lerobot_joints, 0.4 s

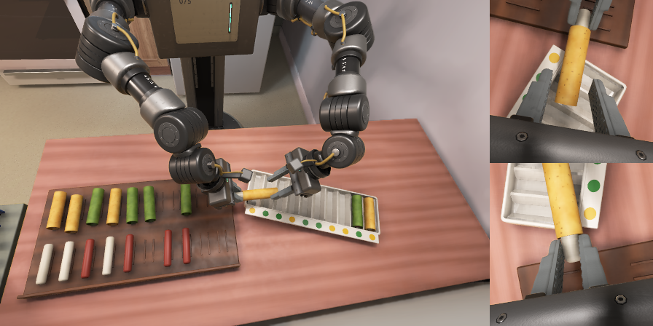R joints 106 1 -123 50 -40 46 -105, 693 2 95, 3 50 -87, 100 -7 0, 18. L joints 109 11 -131 51 -30 60 -112, 701 99 126, -3 -57 -82, -100 6 0, 41. Torso joints 654. Base. Camera 932 -93 725, -46 19 -87, 21 97 10
{"right_j1.pos": 105.6, "right_j2.pos": 1.2, "right_j3.pos": -122.9, "right_j4.pos": 50.3, "right_j5.pos": -39.6, "right_j6.pos": 46.1, "right_j7.pos": -104.5, "right_grip.pos": 16, "left_j1.pos": 108.9, "left_j2.pos": 11.2, "left_j3.pos": -130.8, "left_j4.pos": 51.2, "left_j5.pos": -30.2, "left_j6.pos": 59.9, "left_j7.pos": -111.6, "left_grip.pos": 37, "t1.pos": 654.4, "forward.pos": 0.0, "left.pos": 0.0, "turn_left.pos": 0.0}

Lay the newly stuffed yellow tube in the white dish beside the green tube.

{"right_j1.pos": 105.5, "right_j2.pos": 1.3, "right_j3.pos": -122.8, "right_j4.pos": 50.4, "right_j5.pos": -39.5, "right_j6.pos": 46.0, "right_j7.pos": -104.4, "right_grip.pos": 13, "left_j1.pos": 108.3, "left_j2.pos": 10.9, "left_j3.pos": -130.4, "left_j4.pos": 51.4, "left_j5.pos": -30.1, "left_j6.pos": 59.1, "left_j7.pos": -111.4, "left_grip.pos": 37, "t1.pos": 654.3, "forward.pos": 0.0, "left.pos": 0.0, "turn_left.pos": 0.0}
